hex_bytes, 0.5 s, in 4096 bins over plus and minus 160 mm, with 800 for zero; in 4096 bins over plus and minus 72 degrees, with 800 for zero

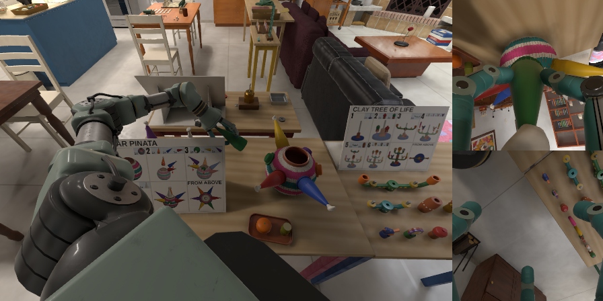R 536 256 195, 0 100 -1, 92 0 39, 110, tips 0 -63 147, 55 31 147, -54 31 147. L 18 525 562, 69 71 -15, 4 17 98, 35, tips 0 24 146, 23 -13 146, -23 -14 146. Base. Head 43 47. Camera 720, 0 73 68, 100 0 0

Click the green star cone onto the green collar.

80080080080080080039880080080080080080080080080075B7A69E380B7DE813DAB80083C8238407D08247B87DB81D800800800800800
